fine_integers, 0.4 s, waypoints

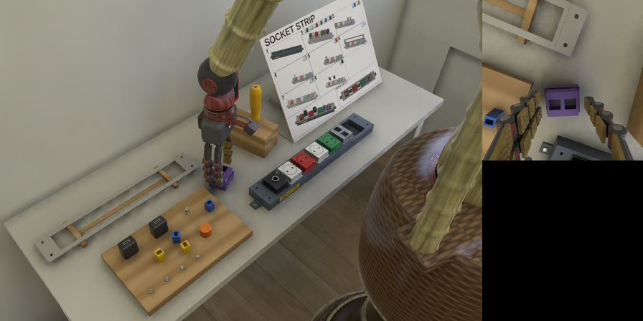R 445 348 54, 1 0 -100, 66 -75 0, 66. Base. Camera -268 649 879, 62 -31 -72, -44 -90 0
44513,34811,5403,29418,10999,97,6625,0,0,0

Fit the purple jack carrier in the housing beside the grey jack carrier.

44376,34742,4549,29422,11006,135,6624,-10,21,0
